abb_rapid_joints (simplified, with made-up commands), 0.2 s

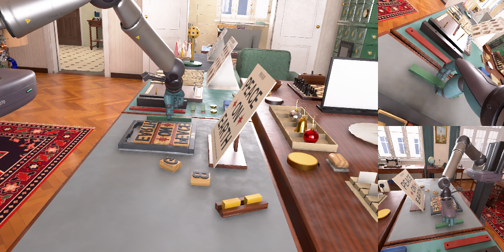R joints -26 69 19 66 31 32 -87, 509 452 26, 0 0 -100, -5 100 0, 23, tips 15 28 124, 24 66 126, 6 66 126, -10 40 66, -21 39 60. Torso joints 727. Base. Camera 624 -710 434, -3 93 -36, 100 5 5
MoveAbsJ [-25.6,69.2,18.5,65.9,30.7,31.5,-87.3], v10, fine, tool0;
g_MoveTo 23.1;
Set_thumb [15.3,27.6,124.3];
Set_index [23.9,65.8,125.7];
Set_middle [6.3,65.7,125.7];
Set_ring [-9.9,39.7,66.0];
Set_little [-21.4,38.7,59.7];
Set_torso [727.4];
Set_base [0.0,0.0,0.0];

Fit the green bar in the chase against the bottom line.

MoveAbsJ [-25.6,69.8,18.7,65.8,30.7,31.1,-87.6], v20, fine, tool0;
g_MoveTo 14.5;
Set_thumb [15.2,30.9,124.3];
Set_index [23.9,61.6,125.6];
Set_middle [6.3,61.6,125.6];
Set_ring [-10.0,39.7,66.0];
Set_little [-21.2,38.6,59.7];
Set_base [0.0,0.1,0.0];
